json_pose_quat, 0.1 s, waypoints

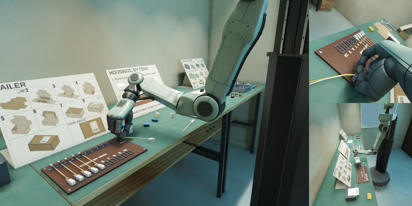R 509 -134 802, 8 13 -99, 56 81 15, 0, tips 22 50 128, 30 61 130, 8 54 76, -13 52 68. Base. Camera 427 632 1157, -7 -96 -26, -100 8 -2
{"arm": {"position": [0.509, -0.134, 0.802], "rotation": [0.019, 0.298, 0.952, 0.074], "gripper": 0.000, "thumb": [0.022, 0.050, 0.128], "index": [0.030, 0.061, 0.130], "middle": [0.008, 0.054, 0.076], "ring": [-0.013, 0.052, 0.068]}, "base": [0.000, 0.000, 0.000]}

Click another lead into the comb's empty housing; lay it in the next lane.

{"arm": {"position": [0.509, -0.135, 0.801], "rotation": [0.018, 0.301, 0.950, 0.073], "thumb": [0.023, 0.055, 0.126], "index": [0.026, 0.057, 0.128], "middle": [0.008, 0.054, 0.078], "ring": [-0.013, 0.051, 0.069]}}
